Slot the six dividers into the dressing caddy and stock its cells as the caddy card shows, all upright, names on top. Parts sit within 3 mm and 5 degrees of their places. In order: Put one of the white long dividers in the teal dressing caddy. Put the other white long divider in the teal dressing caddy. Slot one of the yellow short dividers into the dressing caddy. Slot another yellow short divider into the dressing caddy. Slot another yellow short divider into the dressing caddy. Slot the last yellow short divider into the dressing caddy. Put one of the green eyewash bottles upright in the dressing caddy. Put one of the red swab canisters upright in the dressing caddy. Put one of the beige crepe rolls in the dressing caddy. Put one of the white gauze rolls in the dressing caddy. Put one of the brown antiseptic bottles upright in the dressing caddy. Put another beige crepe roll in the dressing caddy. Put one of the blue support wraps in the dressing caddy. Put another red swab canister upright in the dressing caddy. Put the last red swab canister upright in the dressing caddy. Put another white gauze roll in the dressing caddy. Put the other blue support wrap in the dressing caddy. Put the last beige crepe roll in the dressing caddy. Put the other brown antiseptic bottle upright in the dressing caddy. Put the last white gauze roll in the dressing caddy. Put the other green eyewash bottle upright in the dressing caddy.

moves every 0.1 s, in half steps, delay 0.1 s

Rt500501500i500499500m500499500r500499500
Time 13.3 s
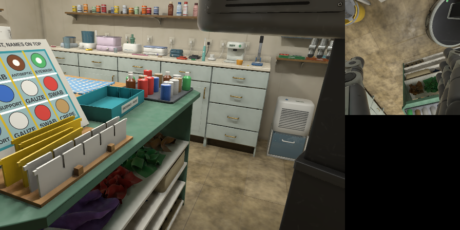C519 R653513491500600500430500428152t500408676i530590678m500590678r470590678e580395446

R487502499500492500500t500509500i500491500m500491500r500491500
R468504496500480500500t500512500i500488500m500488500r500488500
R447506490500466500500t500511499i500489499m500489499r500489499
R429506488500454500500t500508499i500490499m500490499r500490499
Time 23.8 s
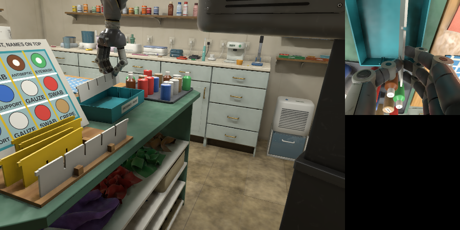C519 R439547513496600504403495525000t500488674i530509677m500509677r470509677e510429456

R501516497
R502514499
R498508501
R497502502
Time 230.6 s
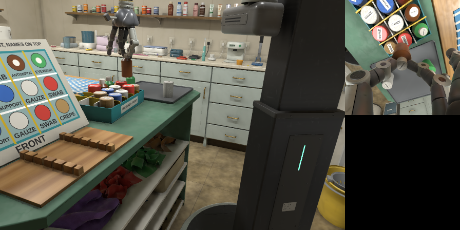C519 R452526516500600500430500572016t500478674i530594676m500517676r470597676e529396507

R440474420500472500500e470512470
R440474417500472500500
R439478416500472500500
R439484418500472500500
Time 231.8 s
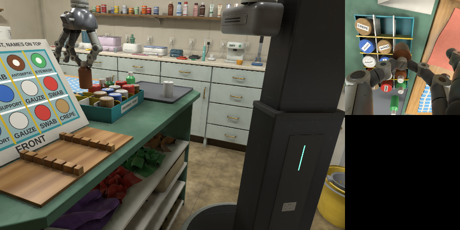C519 R422533476500600500403501525016t500478674i530594676m500517676r470597676e507415490

hold
hold
R498514501
R497530502
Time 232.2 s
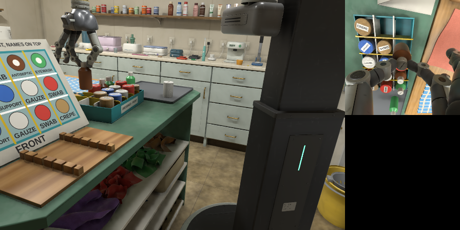C519 R422533476500600500403500525016t500478674i530594676m500517676r470597676e507415490

R498548501
R500556500
R502560499
R501554502501500502500
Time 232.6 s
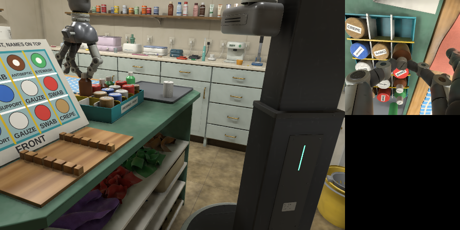C519 R421544476500600500403500526016t500478674i530594676m500517676r470597676e504421490

R501542502
R500528500
R500512500
hold
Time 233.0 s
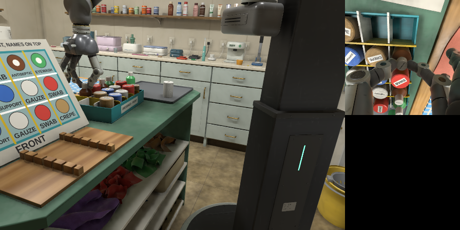C519 R421553476500600500403500525016t500478674i530594676m500517676r470597676e502427489

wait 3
R500500500t500513495m500479491
Rt500501500m500499500
Rt500498500m500501500
Rt500497500m500502500
Rm500502500
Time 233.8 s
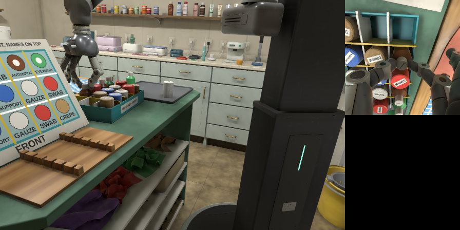C519 R421553476500600500403499525020t500476675i530594676m500519677r470597676e502427489

hold
Rt500499500m500501500
hold
R502490499
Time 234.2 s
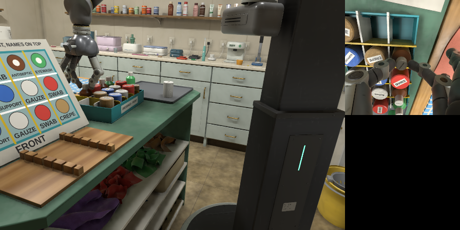C519 R421553476500600500403500525024t500474675i530594676m500521677r470597676e502427489

R502470499500498500500e507484507
R512456511500492500500
R534454528500486500500i500509496m500503500r500508496
R552462544500478500500i500519490m500504501r500516491
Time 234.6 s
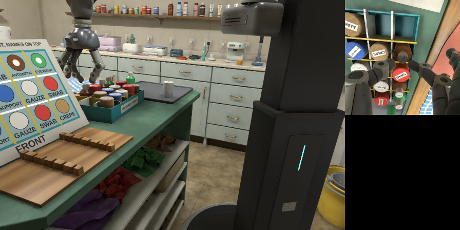C519 R423547478499600500402499521024t500473675i530594676m500521677r470598676e504423491

R570476556499472498500t500499501i500520489m500504501r500516490
R579488565499470498500t500498501i500518488m500503501r500512491
R581496568499470498500i500513490r500506495
R583498567501470497500i500509492r500507495
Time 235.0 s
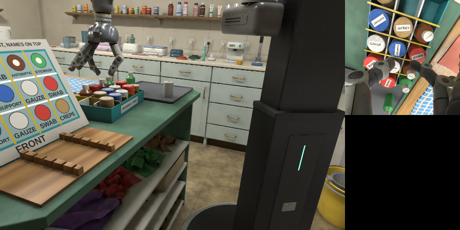C519 R439542491499600500400499500030t500472676i530616664m500525678r470611668e514411501

R582500565501472497500i500506495m500501500
R582502565499472498500r500507495
R583502567499470498500r500505496
R583502567502470499500r500505496e559480547
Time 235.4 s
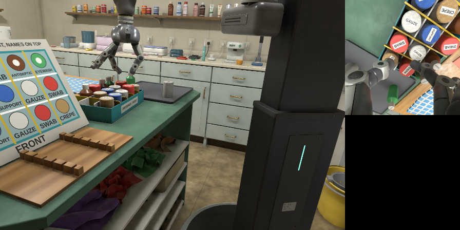C519 R458542505499600500403499477031t500472676i530624657m500526678r470617664e526404512

R582500565502470499500r500506494e561482546
R583502567499472498500r500506495e559484540
R581502568499472498500e559486537
R580502566501470497500e561490536
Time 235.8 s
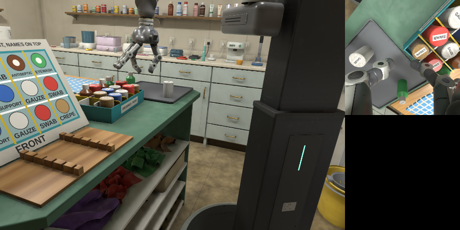C519 R476542520499600500411499455031t500472676i530624657m500526678r470621660e540399522

R579502565502470499500
R574504561500474500500
R565508552499478498500r500502498
R553512541501482497500
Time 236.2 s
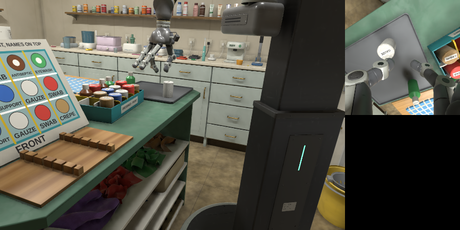C519 R493543534499600500423499436031t500472676i530624657m500526678r470623658e554397529

R538514530502486499500
R522512518500490500500
hold
Rr500503497
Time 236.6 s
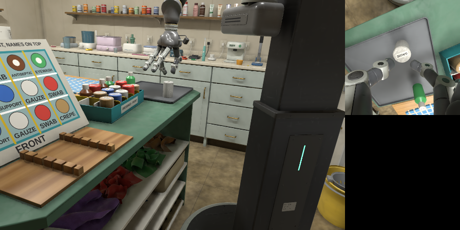C519 R500546540500600499430499429031t500472676i530624657m500526678r470623659e560398533

hold
hold
R501514502t500491500m500509500
R498532501t500487500m500512500
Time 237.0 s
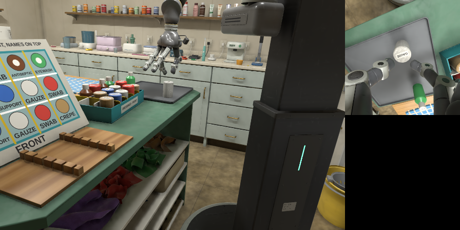C519 R500546540500600500430500429031t500472676i530624657m500526678r470622659e560398533

R497544499
R500548500t500493500
R502540499
R500528500503502501500m500501500
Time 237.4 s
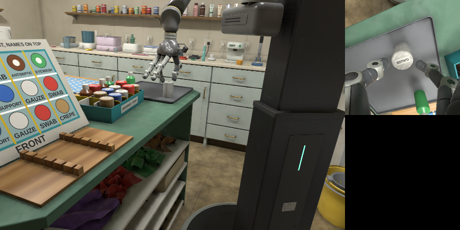C519 R500556540500600499430500429054t500460676i530624657m500538678r470622659e556404535

R500514500
R500504500500500500500
hold
hold
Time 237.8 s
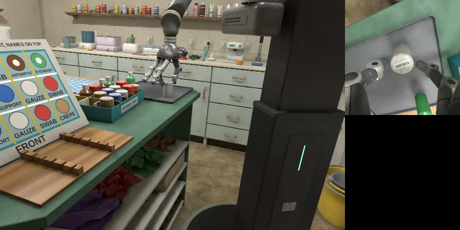C519 R500559540500600500429500429055t500460676i530624657m500538678r470622659e553406536

Rt500504500m500496500r500502498
Rt500505500m500495500
Rt500505500
Rt500505500m500495500
